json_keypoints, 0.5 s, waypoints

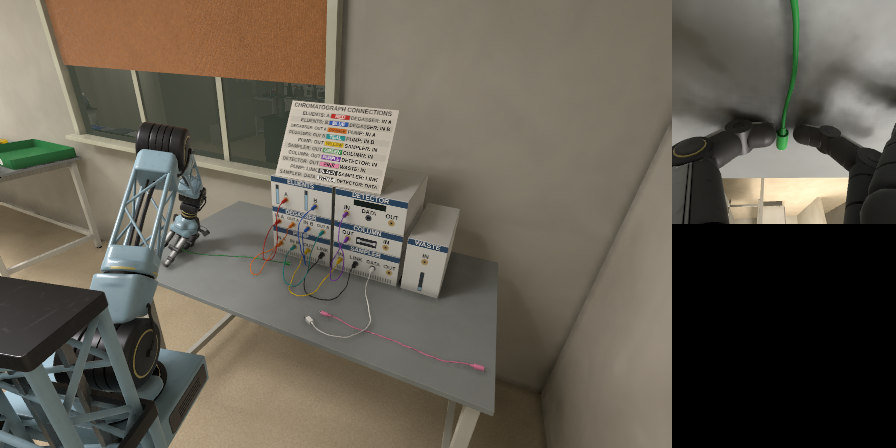R 771 327 5, -3 31 -95, -99 15 8, 17, tips 0 -20 156, 30 125 157, 0 20 160, -30 124 157. Base. Camera -340 -492 774, 88 13 -45, 16 -99 4
{"arm": {"points": [774.4, 289.6, 118.8, 788.8, 323.9, 3.2, 752.4, 329.5, 6.2], "thumb": [0.0, -20.4, 156.1], "index": [30.3, 125.0, 156.8], "middle": [0.0, 19.8, 160.0], "ring": [-30.3, 124.5, 157.1]}, "base": [0.0, 0.0, 0.000]}

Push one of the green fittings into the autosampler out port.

{"arm": {"points": [773.9, 290.1, 114.1, 782.0, 324.3, -1.4, 756.0, 328.5, 1.1], "thumb": [0.0, -17.0, 158.2], "index": [30.3, 124.2, 157.3], "middle": [0.0, 12.0, 160.0], "ring": [-30.3, 124.8, 156.9]}, "base": [-0.1, 0.0, 0.001]}
